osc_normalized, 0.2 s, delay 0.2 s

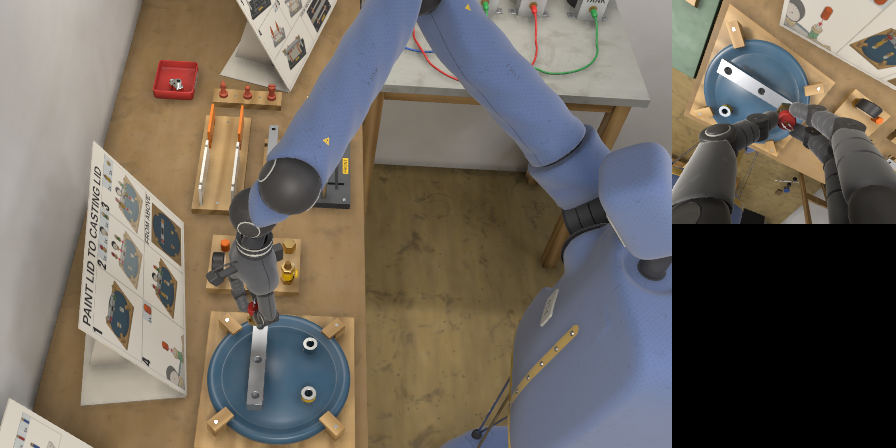R 673 53 178, 0 0 -100, 64 -77 0, 12, tips 0 -18 176, 15 16 178, -15 17 178. Base. Camera 467 826 1389, 6 -63 -77, -98 -19 7

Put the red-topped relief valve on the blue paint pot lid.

[-0.071, 0.265, -0.008, 0.006, -0.004, -0.025, 1.00, 0.000, 0.000, 0.000, 0.000, 0.000, 0.000, 0.000, 0.000, 0.000, 0.000, 0.000, 0.000]
